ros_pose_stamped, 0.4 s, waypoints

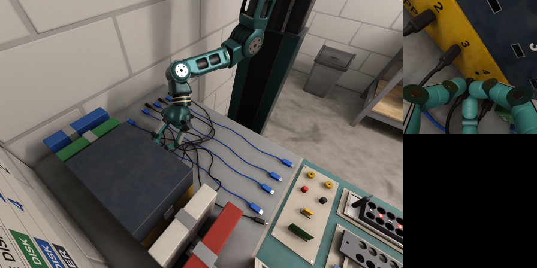R 526 -77 46, 76 -12 -64, 19 -90 38, 8, tips 0 -14 153, 7 4 150, -13 8 152. Base. Camera 740 236 542, -53 -36 -77, -59 81 3
pose: {position: {x: 0.5256, y: -0.0768, z: 0.0460}, orientation: {x: 0.891, y: 0.167, z: 0.397, w: 0.141}}
gripper: {position: 0.0077}
thumb: {thumb_x: 0.0000, thumb_y: -0.0136, thumb_z: 0.1525}
index: {index_x: 0.0067, index_y: 0.0039, index_z: 0.1496}
middle: {middle_x: -0.0130, middle_y: 0.0075, middle_z: 0.1522}
base: {forward: 0.0000, left: 0.0000, turn_left: 0.000}

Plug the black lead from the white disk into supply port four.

pose: {position: {x: 0.5322, y: -0.0773, z: 0.0462}, orientation: {x: 0.891, y: 0.168, z: 0.398, w: 0.141}}
gripper: {position: 0.0000}
thumb: {thumb_x: 0.0000, thumb_y: -0.0092, thumb_z: 0.1507}
index: {index_x: 0.0069, index_y: 0.0043, index_z: 0.1498}
middle: {middle_x: -0.0076, middle_y: 0.0033, middle_z: 0.1496}
base: {forward: 0.0001, left: 0.0000, turn_left: 0.000}
